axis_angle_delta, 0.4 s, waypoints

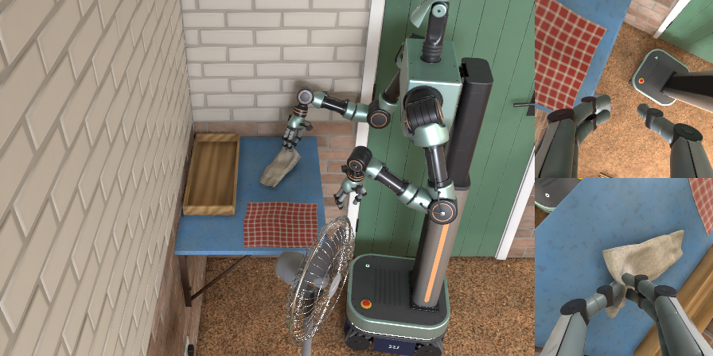R 544 -154 895, 21 33 -92, 52 76 39, 0, tips 0 -11 145, 12 5 147, -12 8 146. L 276 227 941, 8 -15 -98, -87 -49 1, 36, tips 0 27 146, 12 -26 147, -12 -26 146. Base. Camera 306 1819 2322, 13 -77 -63, -99 -16 -1

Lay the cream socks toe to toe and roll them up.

right position: -2.3 -3.4 -3.1; rotation: -0.85 0.53 0.01 4.2; gripper: 0.0; thumb: 0.0 1.3 -0.6; index: 0.0 -1.3 -0.6; middle: 0.0 -0.9 -0.4
left position: 0.0 0.0 0.0; gripper: 3.7; thumb: 0.0 0.0 0.0; index: 0.0 -0.1 0.0; middle: 0.0 -0.1 0.0
base: 0.0 0.0 0.0
